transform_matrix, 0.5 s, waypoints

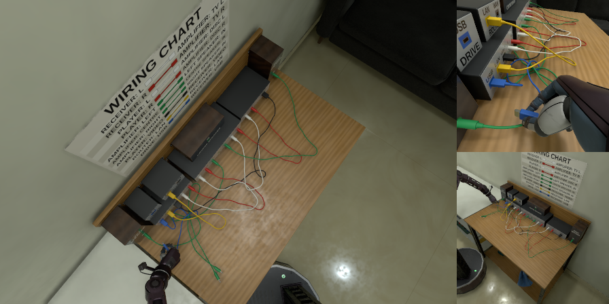R 451 -467 53, 38 -38 -84, -86 -48 -17, 0, tips 12 31 104, 14 48 106, 5 38 53, -8 34 48, -18 34 44. Base. Camera 187 -525 1240, -3 -24 -97, -99 14 0
matrix: 0.335 -0.863 0.378 0.451 -0.792 -0.475 -0.384 -0.467 0.511 -0.170 -0.843 0.053; gripper: 0.000; thumb: 0.012 0.031 0.104; index: 0.014 0.048 0.106; middle: 0.005 0.038 0.053; ring: -0.008 0.034 0.048; little: -0.018 0.034 0.044
base: 0.000 0.000 0.000

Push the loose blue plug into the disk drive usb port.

matrix: 0.559 -0.617 0.554 0.434 -0.648 -0.742 -0.171 -0.442 0.516 -0.264 -0.815 0.049; thumb: 0.015 0.042 0.100; index: 0.016 0.035 0.101; ring: -0.009 0.035 0.047; little: -0.018 0.035 0.043
